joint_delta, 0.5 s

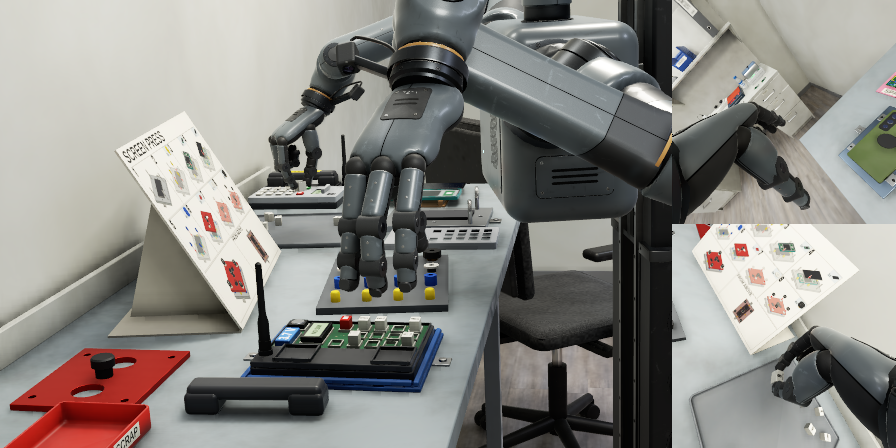R joints 76 127 -92 123 124 -39 -30, 428 -454 118, -3 4 -100, 90 45 -1, 5, tips 16 30 123, 25 60 125, 6 44 69, -13 41 62. L joints -42 61 64 134 53 -106 61, 283 597 249, -2 2 -100, -39 -92 -1, 96, tips 17 13 122, 29 -106 123, 6 -107 125, -18 -107 121. Torso joints 636. Base. Camera 297 1381 460, 4 -97 -23, -100 -2 -6

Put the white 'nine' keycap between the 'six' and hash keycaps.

R556395514502611333238495t501503499i500497499m500500500r500500500 L500500500500500500500500t500500500 B500500500
